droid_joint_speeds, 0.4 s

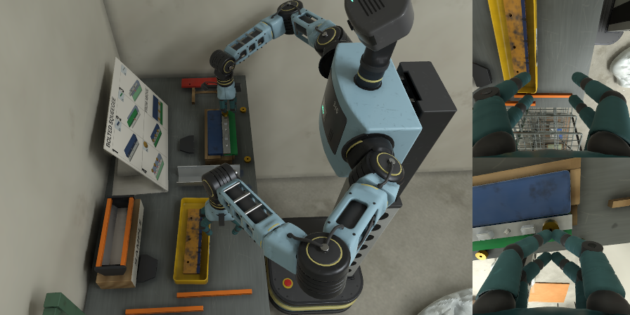R joints 49 73 -66 113 -103 85 -45, 388 -321 87, -10 1 -99, -12 -99 1, 0, tips 18 -6 132, 19 8 132, -19 7 131, -19 -7 131. L joints 107 57 -114 117 -87 77 -122, 424 216 175, 0 0 -100, -100 -1 0, 54, tips 19 35 131, 19 -35 131, -19 -35 130, -19 34 131. Torso joints 787. Base. Camera 412 704 1125, -3 -61 -80, -100 4 1

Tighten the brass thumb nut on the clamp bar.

[0.05, 0.00, -0.08, 0.03, -0.21, 0.02, -1.97, 1.00, 0.000, 0.093, -0.084, 0.000, -0.117, -0.141, 0.000, -0.115, -0.138, 0.000, 0.116, -0.139, 0.00, 0.00, 0.00, 0.00, 0.00, 0.00, 0.00, 0.52, 0.000, 0.000, 0.000, 0.000, 0.000, 0.000, 0.000, 0.000, 0.000, 0.000, 0.000, 0.000, 0.000, 0.000, 0.000, 0.000]
